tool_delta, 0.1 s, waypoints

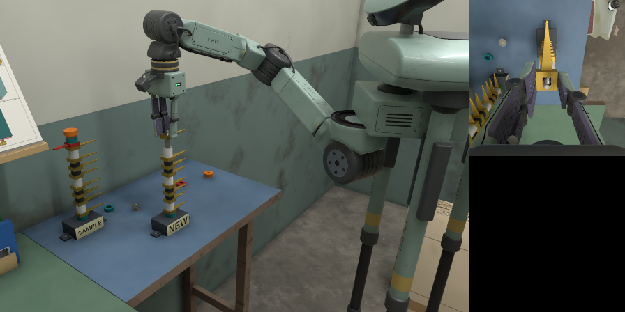R -157 327 937, 0 100 0, 81 0 -59, 25. Base. Camera 608, 1 39 92, 100 -3 0

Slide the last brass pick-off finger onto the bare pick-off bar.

R500500519500500499490 B500500500
